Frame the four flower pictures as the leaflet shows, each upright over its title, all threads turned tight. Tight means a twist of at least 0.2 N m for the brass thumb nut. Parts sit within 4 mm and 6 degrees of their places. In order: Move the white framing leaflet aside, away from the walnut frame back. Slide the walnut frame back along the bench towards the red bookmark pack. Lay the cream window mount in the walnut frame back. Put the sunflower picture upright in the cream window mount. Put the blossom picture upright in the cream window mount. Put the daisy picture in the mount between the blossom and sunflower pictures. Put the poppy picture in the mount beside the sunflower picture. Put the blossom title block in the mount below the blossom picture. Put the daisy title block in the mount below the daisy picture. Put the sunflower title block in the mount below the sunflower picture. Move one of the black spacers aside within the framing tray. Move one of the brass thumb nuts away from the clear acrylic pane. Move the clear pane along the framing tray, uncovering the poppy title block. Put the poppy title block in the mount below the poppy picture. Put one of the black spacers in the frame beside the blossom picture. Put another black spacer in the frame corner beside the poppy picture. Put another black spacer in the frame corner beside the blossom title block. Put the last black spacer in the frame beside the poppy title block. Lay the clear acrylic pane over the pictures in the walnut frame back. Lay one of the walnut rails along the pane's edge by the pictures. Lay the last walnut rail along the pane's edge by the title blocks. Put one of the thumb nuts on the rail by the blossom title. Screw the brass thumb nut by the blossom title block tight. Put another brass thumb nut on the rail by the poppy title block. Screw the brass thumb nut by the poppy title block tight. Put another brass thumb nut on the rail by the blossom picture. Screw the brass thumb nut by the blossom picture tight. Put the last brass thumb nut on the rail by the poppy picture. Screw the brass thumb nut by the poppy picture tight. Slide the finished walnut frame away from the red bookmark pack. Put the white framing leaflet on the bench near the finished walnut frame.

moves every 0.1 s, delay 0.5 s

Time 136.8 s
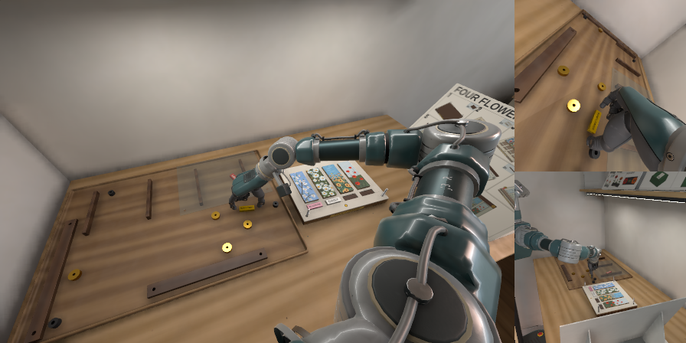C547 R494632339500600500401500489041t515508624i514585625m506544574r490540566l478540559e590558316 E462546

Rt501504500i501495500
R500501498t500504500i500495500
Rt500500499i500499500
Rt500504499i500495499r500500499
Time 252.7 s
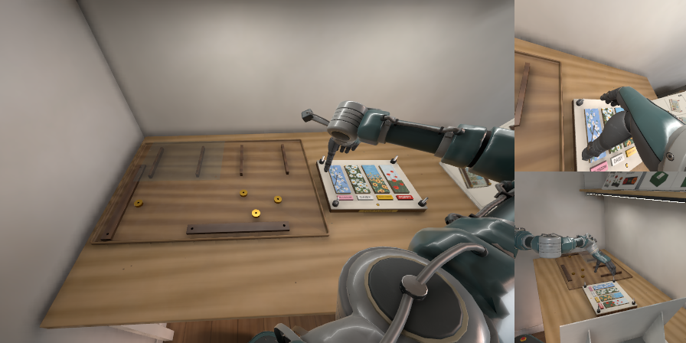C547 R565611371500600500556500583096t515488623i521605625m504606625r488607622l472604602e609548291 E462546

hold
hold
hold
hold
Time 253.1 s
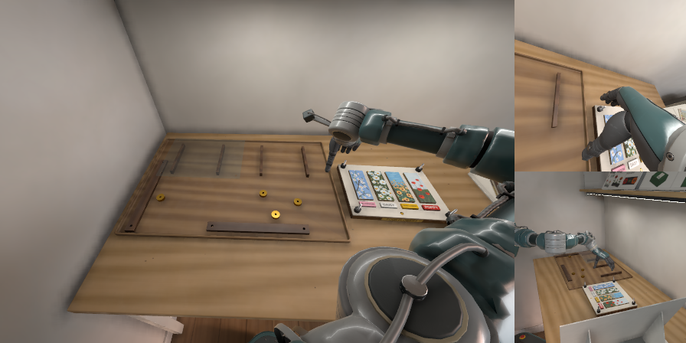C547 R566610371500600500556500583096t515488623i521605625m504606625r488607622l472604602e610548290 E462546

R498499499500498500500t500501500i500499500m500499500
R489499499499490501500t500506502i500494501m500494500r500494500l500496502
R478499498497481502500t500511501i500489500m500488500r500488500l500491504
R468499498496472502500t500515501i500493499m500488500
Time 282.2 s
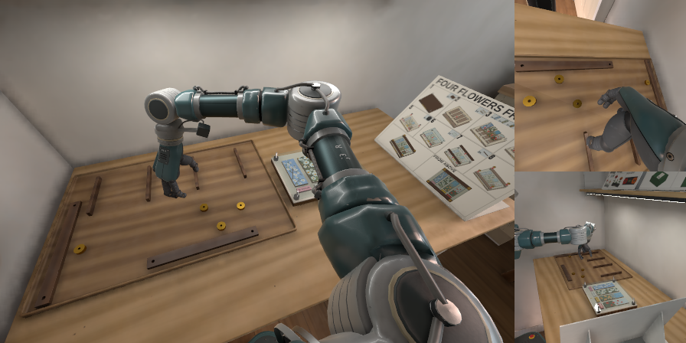C547 R448610345516594530456534417064t515509624i523588626m506589625r490540566l478539560e527551338 E462546

R440500473496517507500t501512498i500492498m500493498r500500498l501500498
R440502473496516507500t500502500i500498500m500499500r500500499l501500500
R441505473497516507500i500502500
R443511474497516507500m500503501r500500501l500500501e460509472
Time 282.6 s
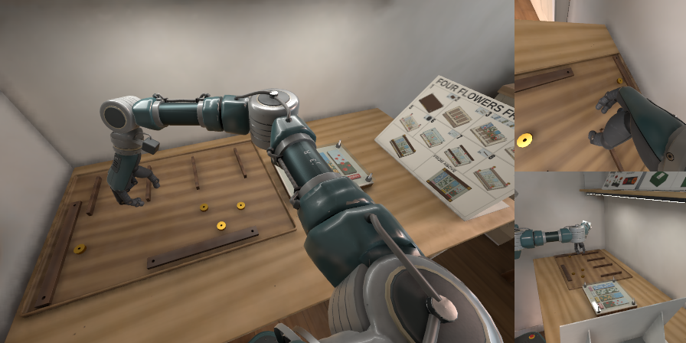C547 R422610333516597517435523427043t515517624i523576626m506575625r490540566l478539560e508554335 E462546

R448515476498515507500t500498500e463511471
R458520480499512506500e470514473
R469525485500509505500t500499500e478516477
R480522492500506504500
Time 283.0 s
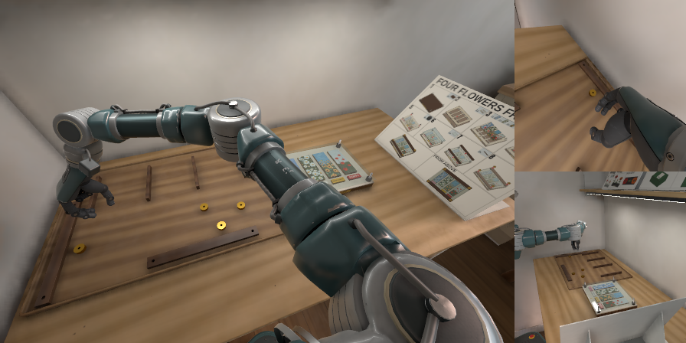C547 R396610322511599506418513444031t515525624i523570625m506571624r490540565l479539559e490555327 E462546

R491518495
R497511498
hold
hold
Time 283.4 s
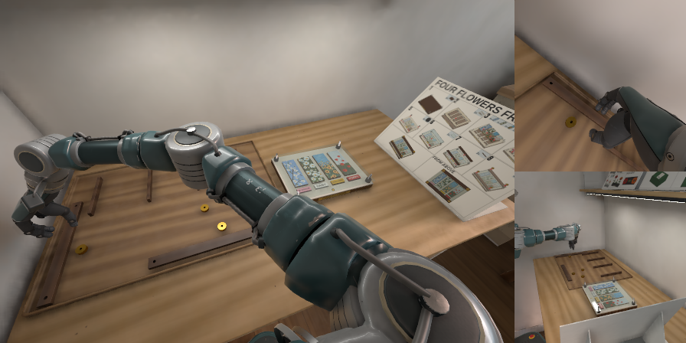C547 R376617312504600501408504461038t515520624i523574625m506574625r490540566l479539560e475561315 E462546

hold
hold
hold
R503499499
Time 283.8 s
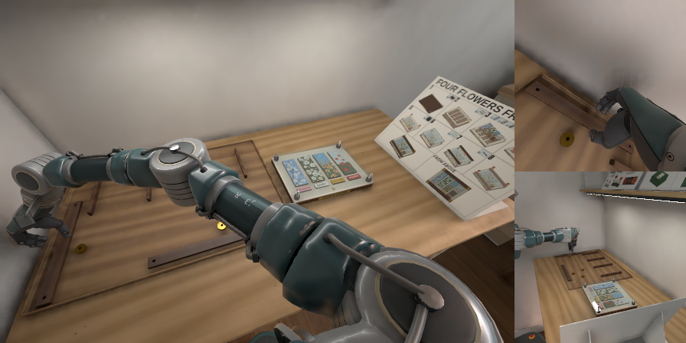C547 R368625309501600500405501468039t515520624i523574625m506574625r490540566l479539560e471565310 E462546

hold
hold
hold
R500507499500501500500
R499514499
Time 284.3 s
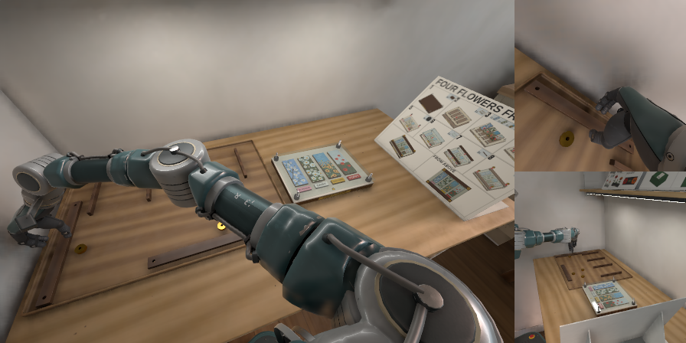C547 R368625309500600500405500468039t515520624i523574625m506574625r490540566l479539560e471565310 E462546

R499515498
R500511498
R501508498
R501507499t500503500i500498500m500498500
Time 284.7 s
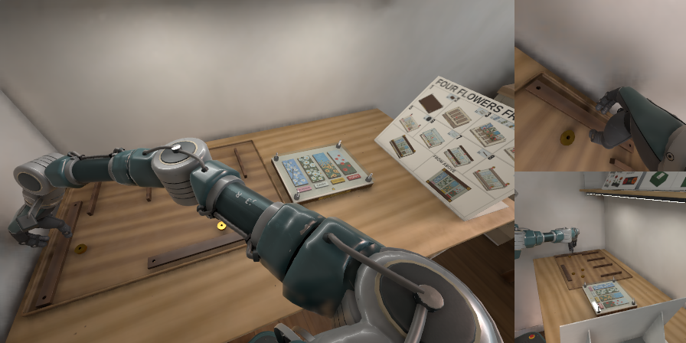C547 R369625309500600500405500468039t515520624i523574625m506574625r490540566l479539560e471565311 E462546

R500505499t500505500i500496500m500495500
Ri500496500
R500501498t500504500i500496500m500496500
Rt500504500i500496500m500496500
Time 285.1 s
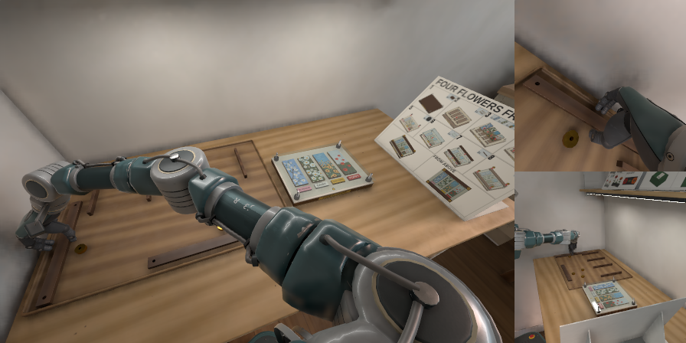C547 R368631309501600500405501468039t515520624i523574625m506574625r490540566l479539560e470569309 E462546

Rt500504500i500496500m500496500
Rt500504500i500496500m500501500
Rt500499500i500495500
Rt500503500i500499500m500498500
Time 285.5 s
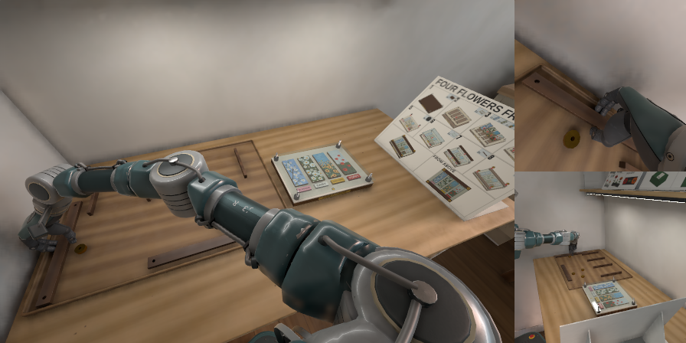C547 R368633309500600500405500468030t515524624i523570625m506569625r490540566l479539560e470570308 E462546

R501501499t501508498i500498499m500496499r500500498l500500499
Rt501513497i500496499m500494499r500500497l501500497
Rt501513497i499495499r500500497
Rm500494498r500500497l501501497
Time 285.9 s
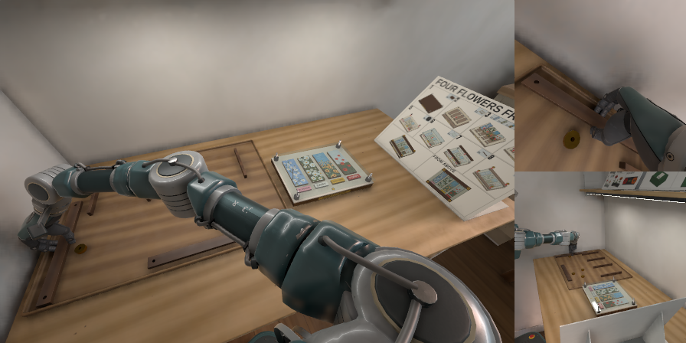C547 R368633309500600500405500468026t515526625i523566626m506567625r490540566l479539560e469570307 E462546

Ri499494498r500500497
R501499499r500500497l500500498
R501491499t501512497r500500497l500500498
R501480499
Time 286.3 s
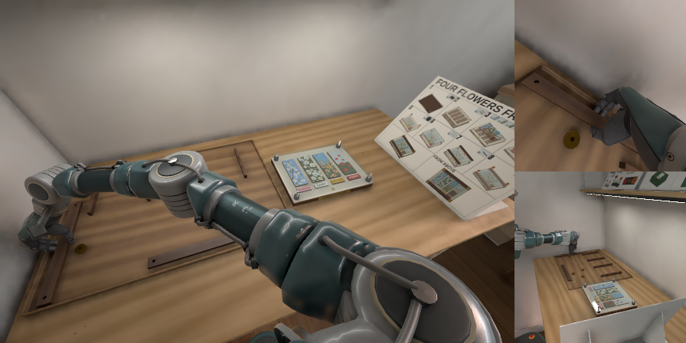C547 R368633309500600500405500468024t515527624i524566625m506566625r490540564l479539558e469570307 E462546

R503470500500501501500i500495499r500501497l500501498
R507466502500502501500e510479515
R518466508500504500500
R532469515500508500500r500501499l500501498
R545475521500511500500
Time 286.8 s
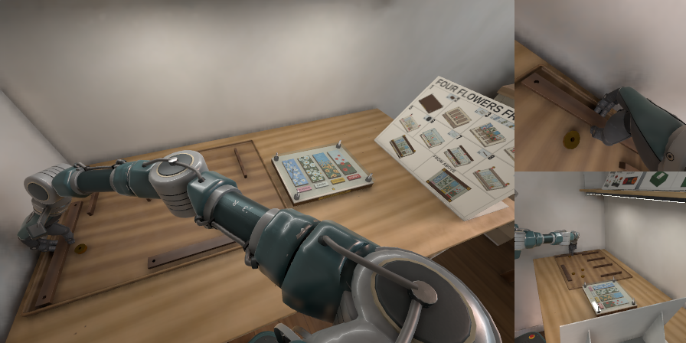C547 R368632309501600500405501468023t515527624i523565625m506566625r490540560l479540554e470569308 E462546

R553481524500512499500
R557488527499514499500r499501499e554476530
R558494528499515500500
R559497528500515500500
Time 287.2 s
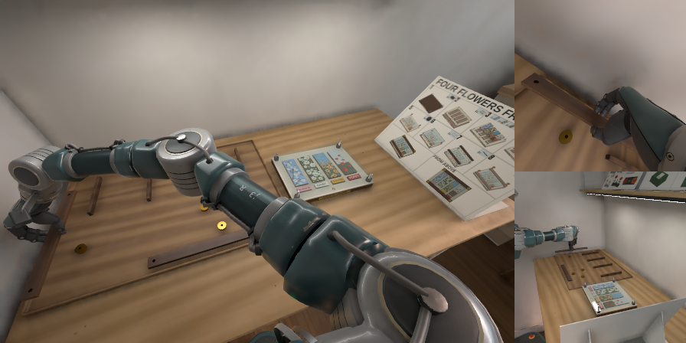C547 R371618311500600500404500471023t515527624i524566625m506566625r490541557l479541552e475560315 E462546

R560499528500514499500e557491515
R560500528500515499500e557490510
R559500528500515499500e557494506
R559499528500515499500e557498502
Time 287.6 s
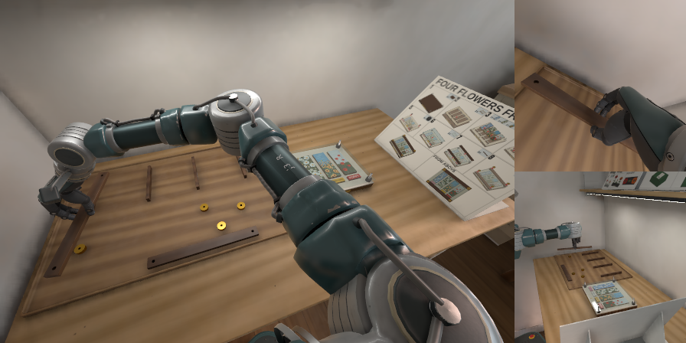C547 R392610321500600500401500489023t515527624i524566625m506566625r490542556l478542551e497550330 E462546

R559500529500515499500e556499498
R559500529500515499500
R559500528500514499500
R559499528500514499500
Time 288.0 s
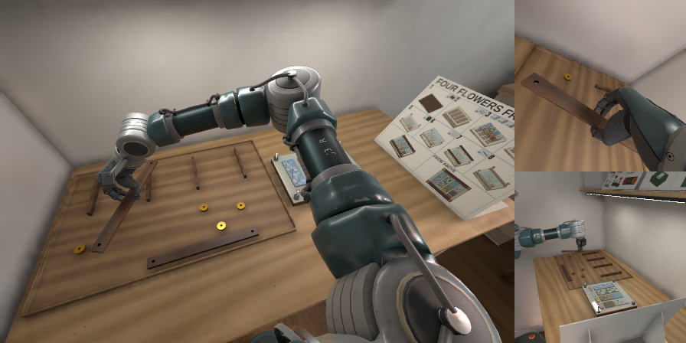C547 R418609334499600501401499512023t515527624i524566625m506566625r490542556l478542551e523544337 E462546

R559499528500515499500e550505484
R559499528500515499500e548505481
R559500528500515500500e544508479
R559500529500515500500e542510477
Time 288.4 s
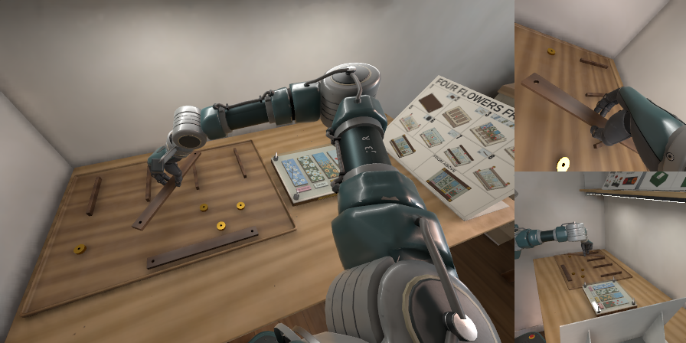C547 R440609345499600501405499531023t515527624i524566625m506566625r490542556l478542551e547544337 E462546

R558499529500515499500e538508476
R558499529500515499500
R558499529500515499500
R559500528501515499500
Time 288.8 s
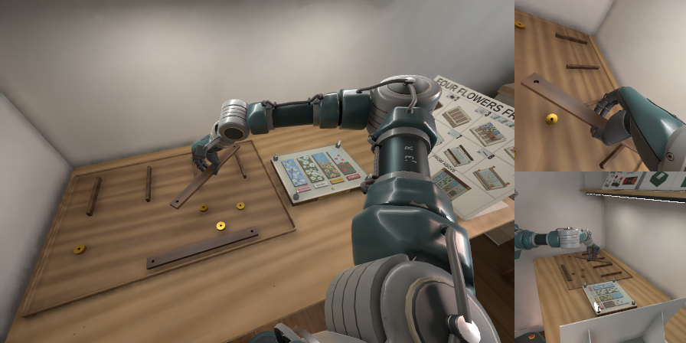C547 R469609359500600500415500553023t515527624i524566625m506566625r490542556l478542551e569546330 E462546

R559499528501515499500
R559499529500515500500
R559500529500514500500
R559502528501514499500
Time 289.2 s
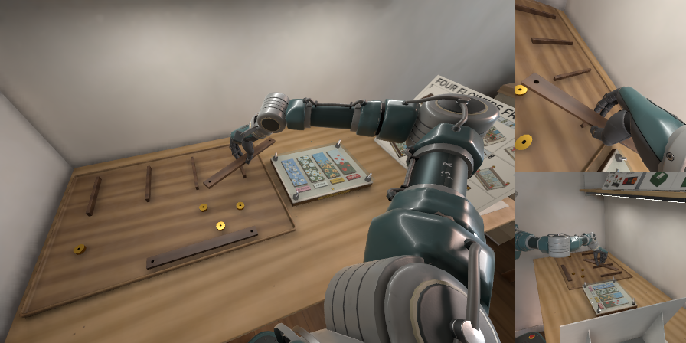C547 R494609372500600500429500571023t515527624i524566625m506566625r490542556l478542551e586550320 E462546

R557505528501515499500t502512497r500501500
R551508525500514500500
R544510521500511500500
R530513513501507499500
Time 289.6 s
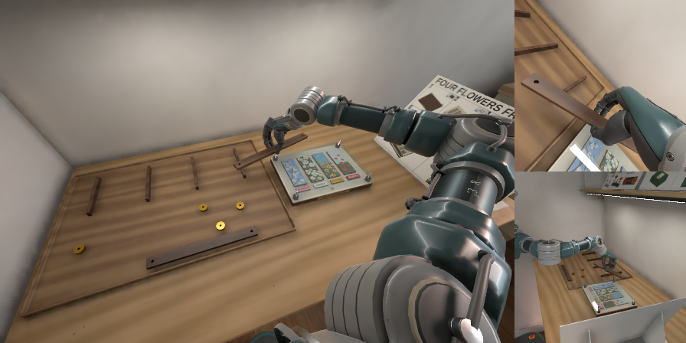C547 R520609385500600500447500585023t515527624i524566625m506566625r490542556l478542551e595554311 E462546

R517513507501504499500
R506509502
hold
hold
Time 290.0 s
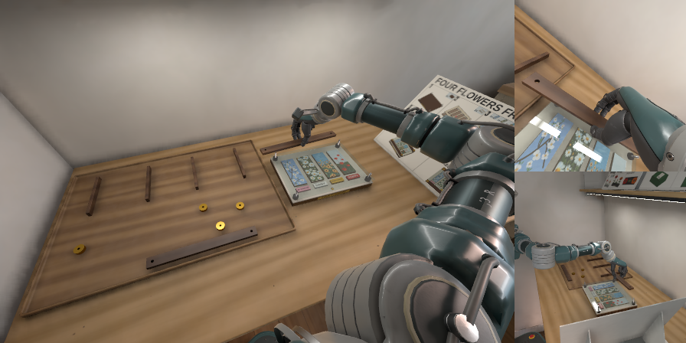C547 R544612397500600500466500594023t516527624i524566625m506566625r490543556l478542551e599555306 E462546

hold
hold
hold
R499499498
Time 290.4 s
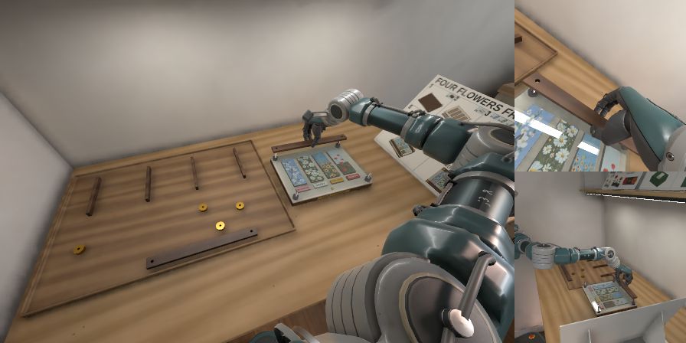C547 R553617401501600500473500596023t516527624i524566625m506566625r490543556l478542551e599556306 E462546

hold
R499498498
R499498498
R499499498
hold
R499500498
R498501498500499500500
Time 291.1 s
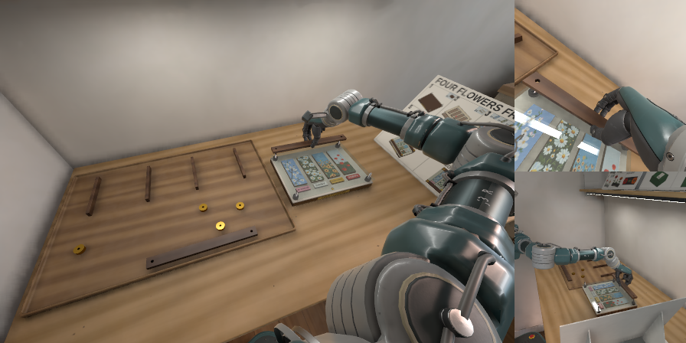C547 R553617401501600500473500596023t516527624i524566625m506566625r490543556l478542551e599556306 E462546

R498502497
R499502498
R500502498
R500502499
R500503498
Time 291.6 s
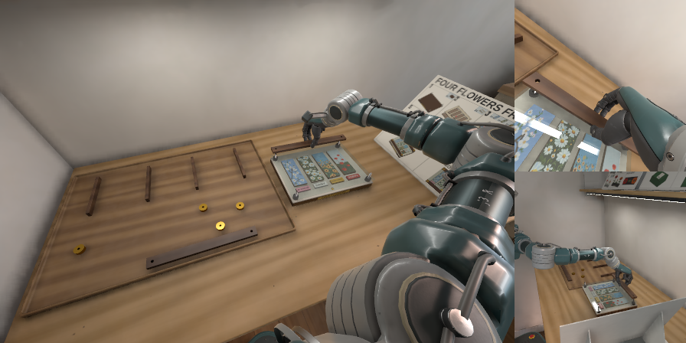C547 R553617401501600500473500596023t516527624i524566625m506566625r490543556l478542551e599556306 E462546

R500505498
R500505498
hold
hold
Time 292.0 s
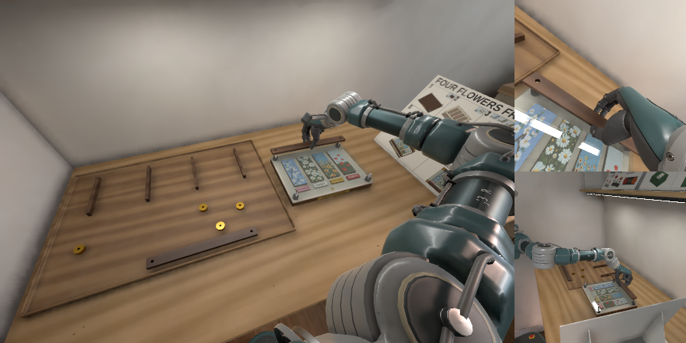C547 R552619401501600500472500596023t516527624i524566625m506566625r490543556l478542551e599556306 E462546

R501505497500499499500t500511497i499494498
R502507496
R502506496500499500500
R501505496
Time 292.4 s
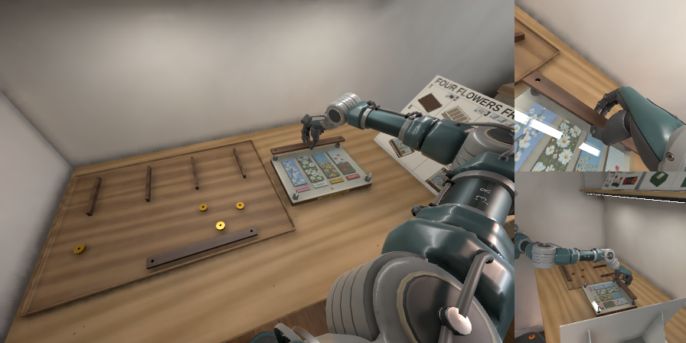C547 R552619401501600501472500596023t516527624i524566625m506566625r490543556l478542551e599556307 E462546

hold
hold
R500499498
R500500499
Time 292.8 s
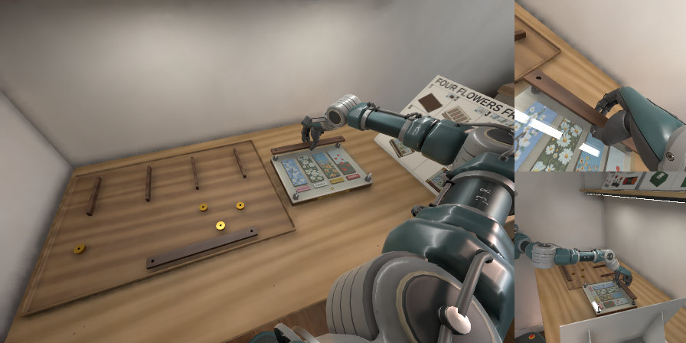C547 R553621401501600501471500596023t515527624i524566625m506566625r490543556l478542551e599556307 E462546

hold
hold
hold
R500495498
R500491498500501500500
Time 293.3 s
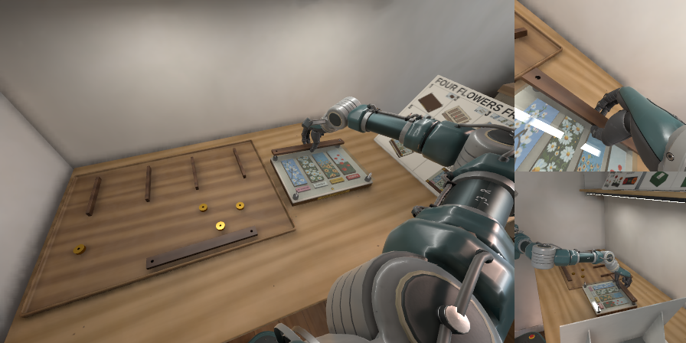C547 R553622400501600501470500596023t515527624i524566625m506566625r490543556l478542551e599556306 E462546

hold
R500498499500501500500
R499500500500502500500
R499500500
hold
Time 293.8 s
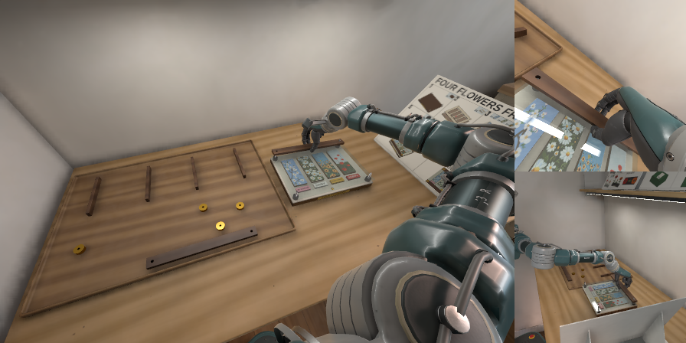C547 R553622400501600501470500596023t515527624i524566625m506566625r490543556l478542551e599556306 E462546

hold
R500500498
R500500497500499500500
hold
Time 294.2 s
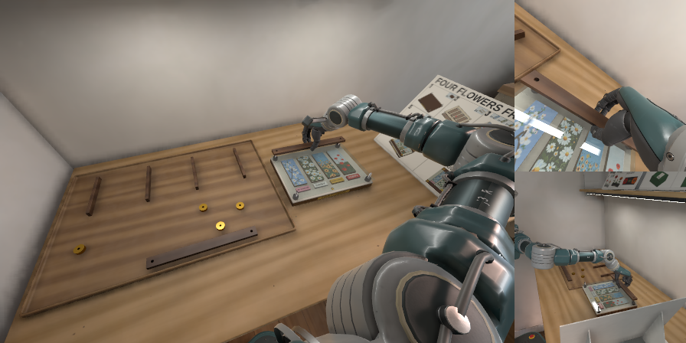C547 R553621401501600500472500596023t515527624i524566625m506566625r490543556l478542551e599556306 E462546

hold
hold
R500498497
R501496496t502511498m500493498
R500497498501501500500
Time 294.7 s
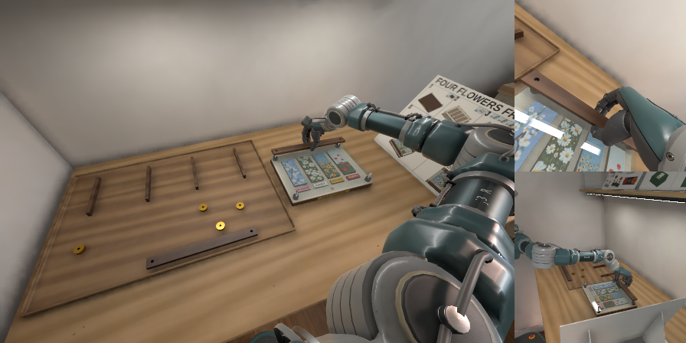C547 R553621400501600500472500596023t515527624i524566625m506566625r490543556l478542551e599556306 E462546

R499499500501502500500
R499500501500502500500
R499500501500502500500
hold
R500500498
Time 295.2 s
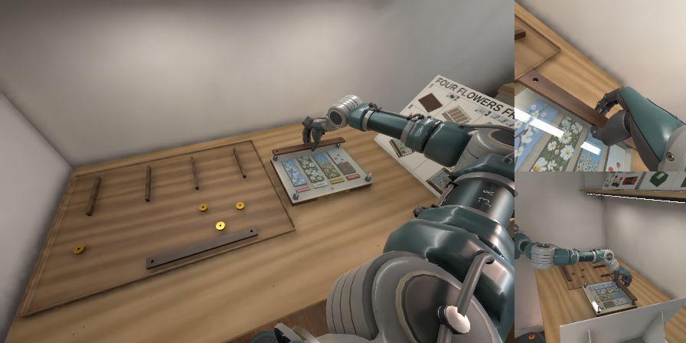C547 R553620400501600500472500596024t515527624i524565625m507566625r490543556l478542551e599556305 E462546

R500500497
R501500497500499500500
hold
R500499498t503512497i499495499
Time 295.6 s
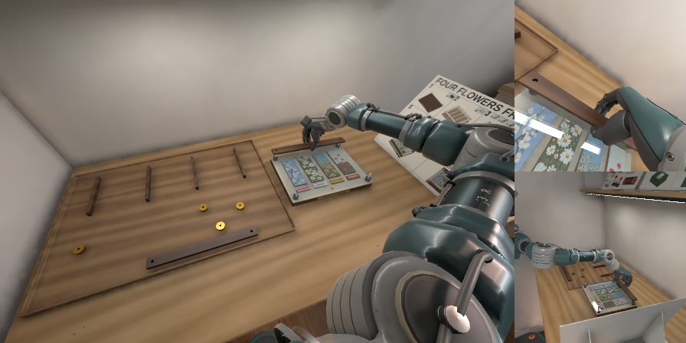C547 R553621401501600501475500597023t515527624i524565625m507566625r490543556l478542551e599556306 E462546

hold
hold
R499496498500501498500
R498492498501502496500
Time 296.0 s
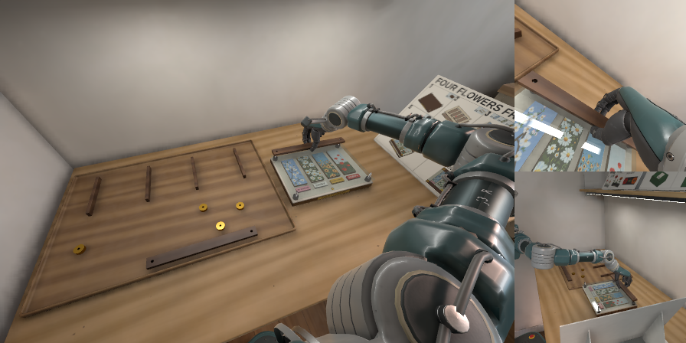C547 R553621400501600501474500597023t515527624i524565625m507566625r490543556l478542551e599556306 E462546

R497490499501502496500
R498491498501502497500
R499494498501502498500
hold
hold
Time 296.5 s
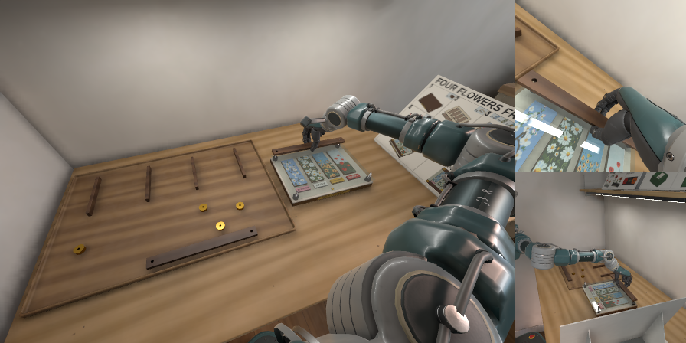C547 R553620400503600501475500597023t515527624i524565625m507566625r490543556l478542551e599556306 E462546

hold
R500498499500502500500
R500498499500503500500
R500498499t504512497m499492496
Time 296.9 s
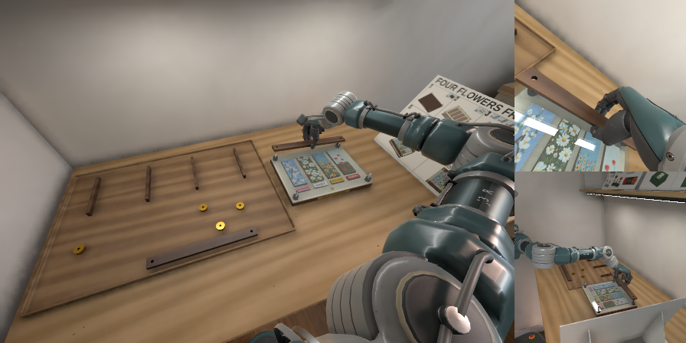C547 R553618400507600502477500597023t515527624i524565625m507566626r490543556l478542551e599555306 E462546

hold
hold
hold
R501499503500500499500
R502499506500499499500
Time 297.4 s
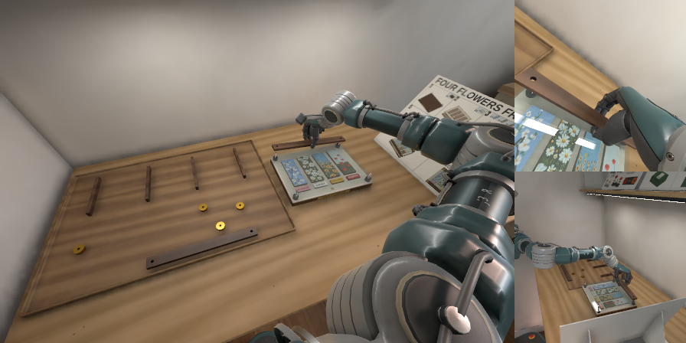C547 R553617400506600502479500598023t515527624i524565625m507566626r490543556l478542551e599555306 E462546

R501499505
R500498501500499500500t500512497m499495499
hold
R500499498
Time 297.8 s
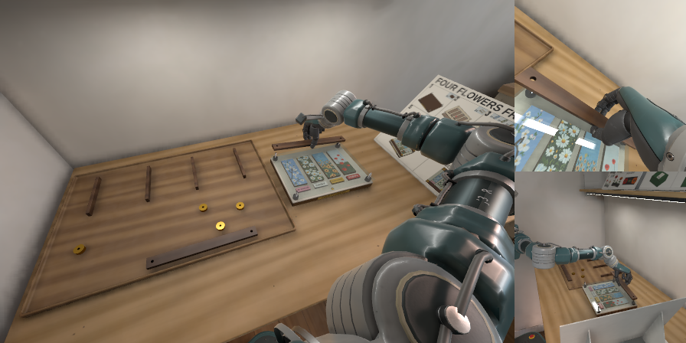C547 R553617401507600502479500598023t515527624i524565625m507566625r490543556l478542551e599555306 E462546

hold
R499501497500497500500t499512497
R498502495500493501500
R499502494500492501500
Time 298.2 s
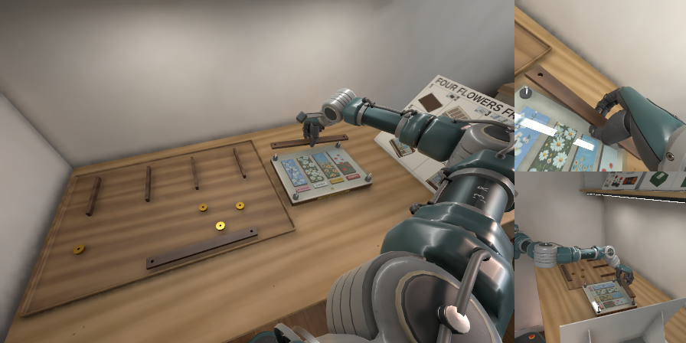C547 R553617403507600501478500598023t518527625i523565625m506565624r490543556l478542551e598555308 E462546

R499501495500493501500
R499500496500496500500
hold
hold
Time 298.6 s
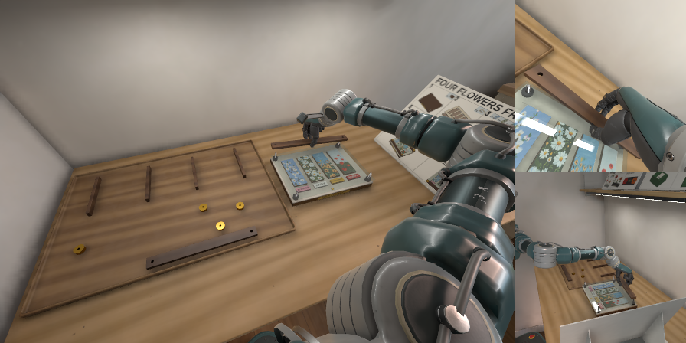C547 R553618402507600502475500597023t517527625i523565625m506565625r490543556l478542551e598555308 E462546

R500499499t499512497
Rt499514496m500493497
R499500499501501499500t499518495i499492498m500491496
R499500499501502498500t500519495
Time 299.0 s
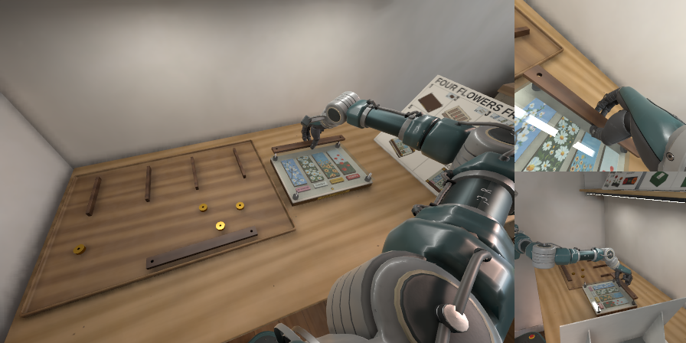C547 R553619401506600502467500594023t517527625i523565625m506565625r490543556l478542551e599555306 E462546

Rm500490496
R499500499i499492498
Rt500519494
hold
hold
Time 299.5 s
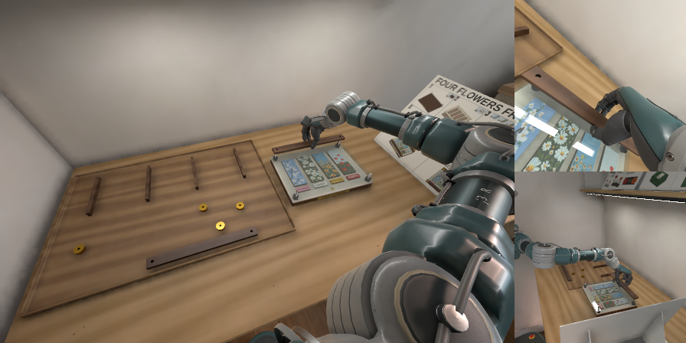C547 R553619401507600502468500595023t516527624i523565625m506565625r490543556l478542551e599555307 E462546

R499498498500503500500
R499498498501505499500
R499498498501504499500
hold
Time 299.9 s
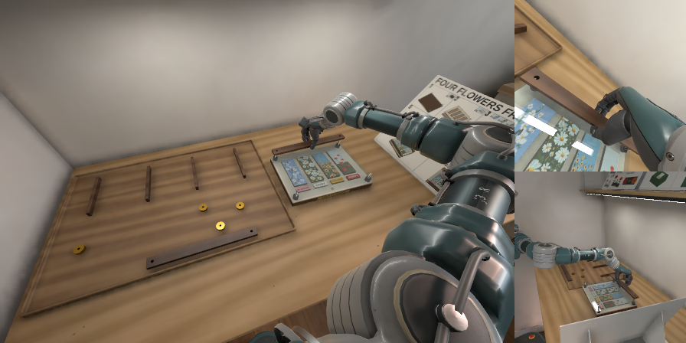C547 R553619401508600503469500595023t515527625i523565625m507565625r490543556l478542551e598555307 E462546

hold
R499501498
R499502497499500501500
hold
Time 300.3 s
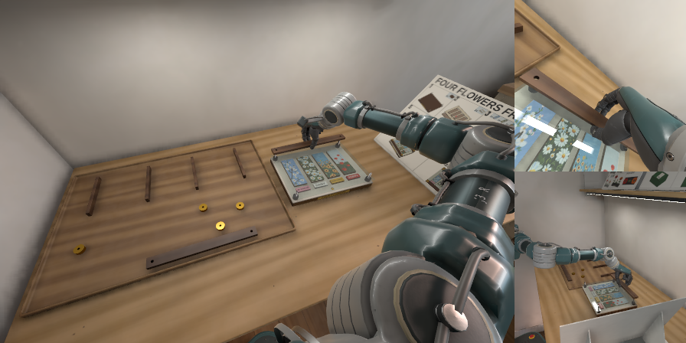C547 R552619401509600503472500596023t515527624i523565625m507565625r490543556l478542551e598555307 E462546

R500501498
R500501498
R500501498
R500502498
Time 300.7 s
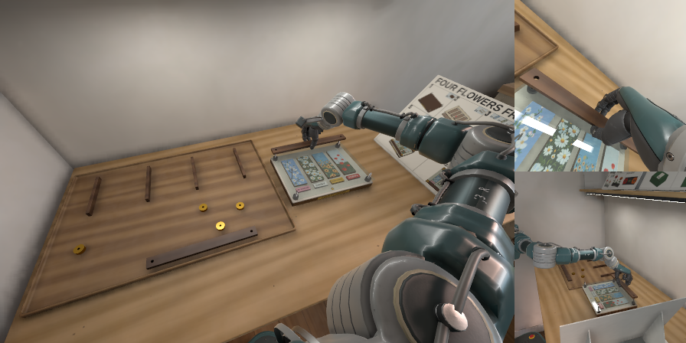C547 R552619401509600503474500596023t515527624i523565625m507565625r490543556l478542551e598555307 E462546

R500503498
hold
hold
hold
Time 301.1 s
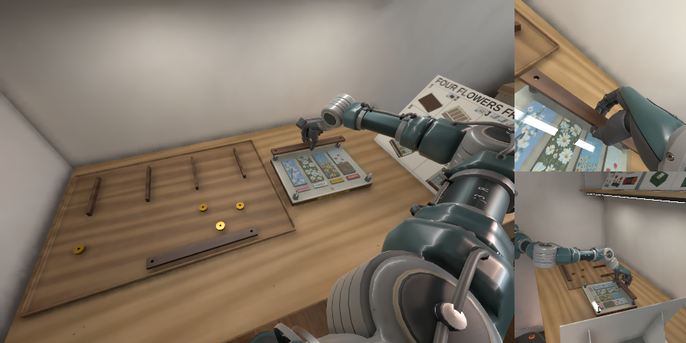C547 R552620401508600502474500596023t515527624i523565625m507565625r490543556l478542551e598555307 E462546

R500502499500500501500
R500506499
R500506499500500501500
R500503498t501514496i500494498m499493497
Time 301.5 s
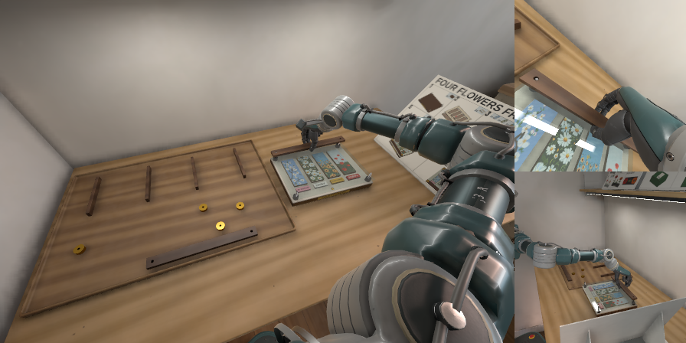C547 R552621401508600502474500596023t515527624i523565625m507565625r490543556l478542551e598555307 E462546

R500501498t500505499i500498499m500497499
Rt500499500i500501500m500501500
Rt500499500i500501500m500501500
Rt500498500i500502500m500501500
Rt500497500i500502500m500502500
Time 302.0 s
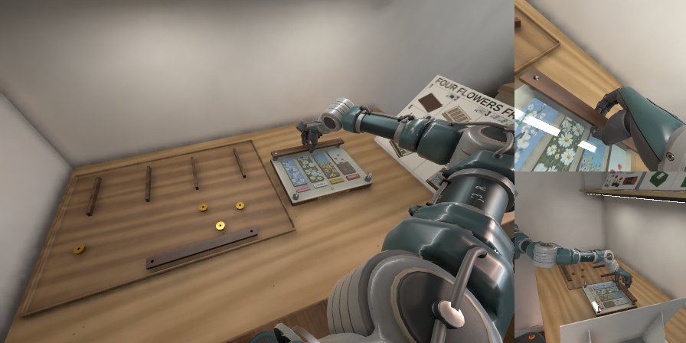C547 R552624401507600502474500596023t515527624i523565625m507565625r490543556l478542551e598555308 E462546

Rt500495500i499504500m500504500
Rt500495500
Rt500495500i500502500m500501500
hold
